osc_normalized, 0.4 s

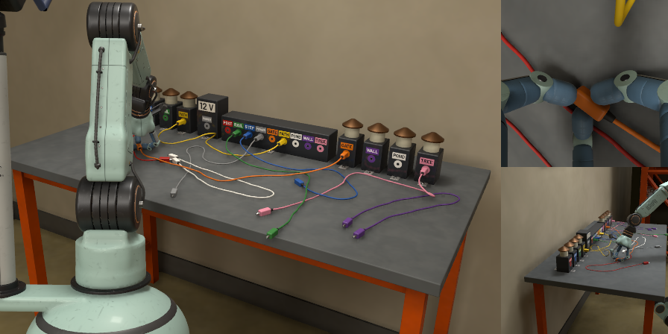R 544 46 5, 45 14 -88, -84 -27 -47, 15, tips 0 -16 131, 14 7 131, -14 6 131. Base. Camera -1051 -278 582, 93 -1 -37, -1 -100 2

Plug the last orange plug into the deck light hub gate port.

[-0.108, -0.054, -0.006, 0.005, 0.001, 0.161, 1.00, 0.000, 0.003, 0.001, 0.000, 0.004, 0.002, -0.004, 0.000, 0.001, 0.000, 0.000, 0.000]
